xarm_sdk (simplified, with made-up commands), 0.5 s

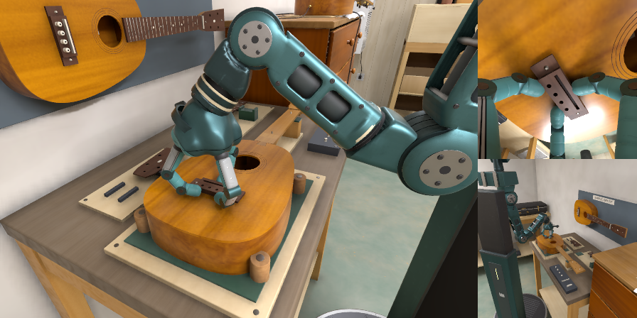R 396 -161 74, -1 0 -100, -96 26 1, 36, tips 0 -26 135, 25 14 137, -22 12 135. Base. Camera 457 192 343, -25 -83 -50, -95 30 -2
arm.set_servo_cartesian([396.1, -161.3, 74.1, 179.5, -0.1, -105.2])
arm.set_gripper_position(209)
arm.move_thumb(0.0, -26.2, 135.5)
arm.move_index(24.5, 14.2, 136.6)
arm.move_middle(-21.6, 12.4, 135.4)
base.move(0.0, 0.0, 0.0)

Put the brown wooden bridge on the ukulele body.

arm.set_servo_cartesian([396.1, -161.3, 73.1, 179.5, -0.1, -105.2])
arm.set_gripper_position(251)
arm.move_thumb(0.0, -32.2, 137.5)
arm.move_index(27.4, 16.1, 137.8)
arm.move_middle(-27.6, 16.0, 138.0)
base.move(-0.1, 0.0, 0.0)
